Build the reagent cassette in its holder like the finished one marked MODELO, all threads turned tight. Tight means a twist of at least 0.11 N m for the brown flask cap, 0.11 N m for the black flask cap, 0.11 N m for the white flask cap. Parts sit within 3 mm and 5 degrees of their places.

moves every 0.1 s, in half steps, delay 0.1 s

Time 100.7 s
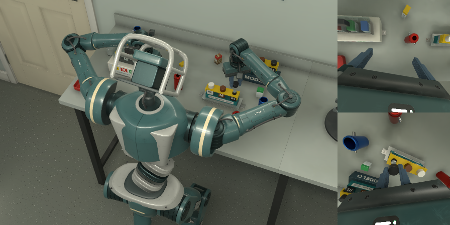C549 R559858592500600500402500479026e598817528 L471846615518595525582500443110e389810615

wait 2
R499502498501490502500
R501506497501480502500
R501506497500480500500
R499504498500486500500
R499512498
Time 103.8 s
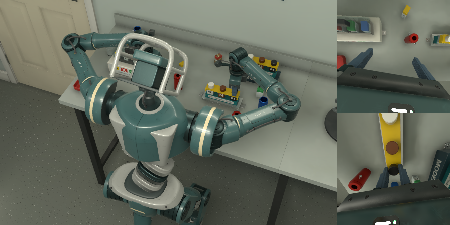C549 R559869591500600500535500594026e598821527 L471846615518595525582500443110e389810615

R500504500500610500500
R498502501500610500500
R499502503498610501500e499496503
R501502502498610501500
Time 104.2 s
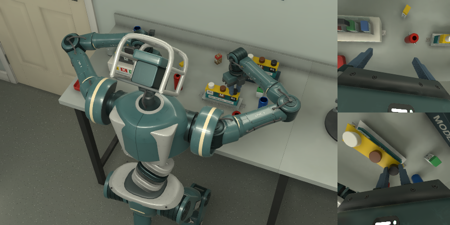C549 R559869591500600500593500538026e598822527 L471846615518595525582500443110e389810615

R500502500498610501500
R500502500500610500500
R500502500500610500500
R500502500498610501500
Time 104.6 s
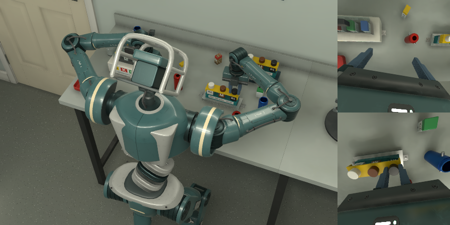C549 R559869591500600500591500458026e598822527 L471846615518595525582500443110e389810615

R500502500498610501500
R500502500500610500500e500496500
R500500500500610500500
R500500500498610501500
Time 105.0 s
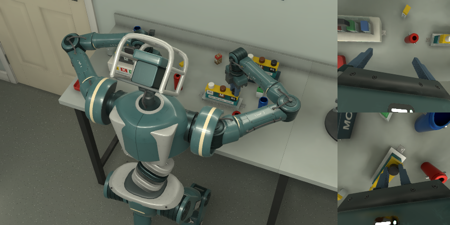C549 R559869591500600500531500405026e598822527 L471846615518595525582500443110e389810615

R500500500498610501500
R500500500498610501500
R500500500500602500500
R500500500500564500500
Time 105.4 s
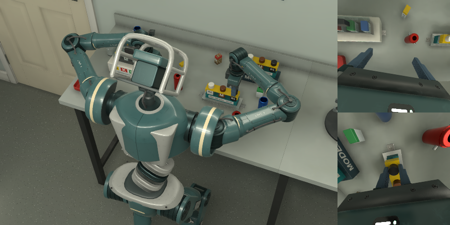C549 R559870591500600500452500412026e598822527 L471846615518595525582500443110e389810615

Re503492496
hold
hold
R500500500500500500510
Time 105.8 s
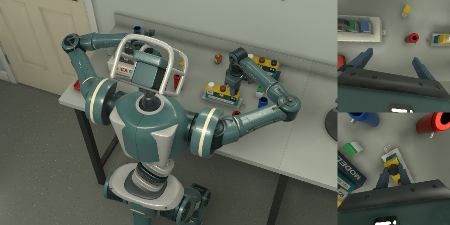C549 R559870591500600500437500423026e598822527 L471846615518595525582500443110e389811615

R500500500500500500508
hold
hold
R500500500501492502500
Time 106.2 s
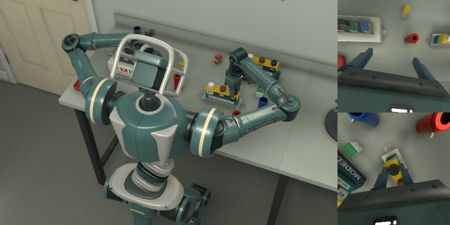C549 R559870591500600500437500423034e598822527 L471846615518595525582500443110e389811615

R500500500501454502500
R500500500500410500500
R500500500502390499500
R498500501502386499500
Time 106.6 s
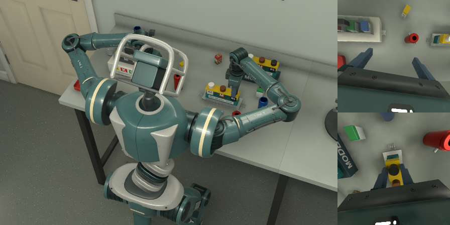C549 R559869591499600500476500403034e598822527 L471846615518595525582500443110e389811615

R500500500502386499500
R500500500502386499500
R500500500502384499500e500494500
R500500500500386500500
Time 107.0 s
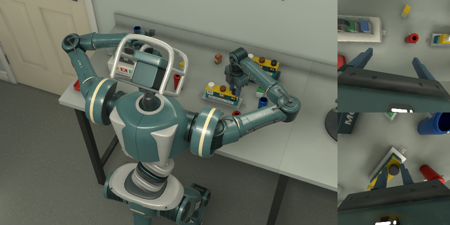C549 R559870591500600500558500418034e598823527 L471846615518595525582500443110e389811615

R500500500500386500500
R500502500502384499500
R500500500503386501500
R500500500503386501500
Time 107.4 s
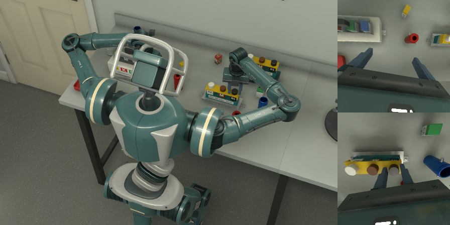C549 R559870591500600500600500490034e598822527 L471846615518595525582500443110e389811615

R500500500502386499500e500494500
R500500500502384499500
R500500500500384500500
R500500500500386500500
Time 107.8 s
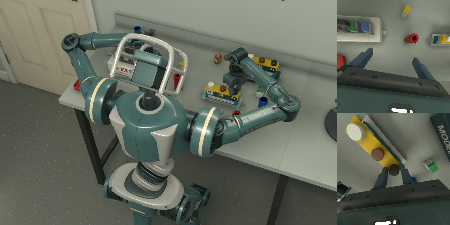C549 R559870591499600500573500569034e598822527 L471846615518595525582500443110e389810615

R500500500502386499500
R500500500502386499500
R500500500502384499500
R500500500500384500500e499494503
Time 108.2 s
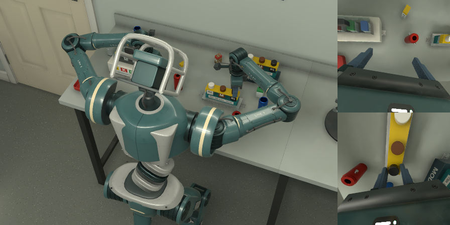C549 R559870591500600500496500600034e598822527 L471846615518595525582500443110e389810615

R500500500500386500500
R500500500503394501487
R500500500501432502500
R500500500500476500500
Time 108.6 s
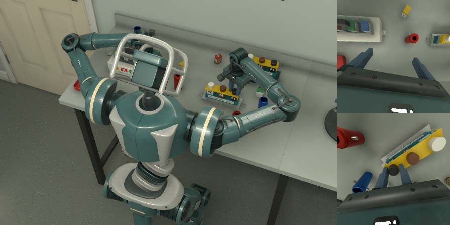C549 R559870591499600500426499567027e598822527 L471846615518595525582500443110e389810615

hold
R500500500500508500500
R500500500500548500493
R500500500498590501504
